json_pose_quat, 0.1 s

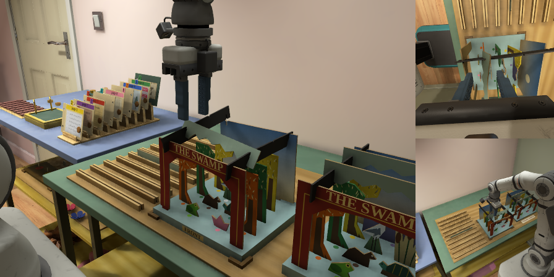R 467 61 229, -2 1 -100, 100 4 -2, 44. Base. Camera 21 -421 411, 67 66 -34, 70 -71 -1
{"arm": {"position": [0.467, 0.061, 0.229], "rotation": [0.011, -0.694, -0.720, 0.004], "gripper": 0.044}, "base": [0.000, 0.000, 0.000]}

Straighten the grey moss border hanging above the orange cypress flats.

{"arm": {"position": [0.477, 0.025, 0.232], "rotation": [0.076, -0.679, -0.729, 0.042], "gripper": 0.035}}
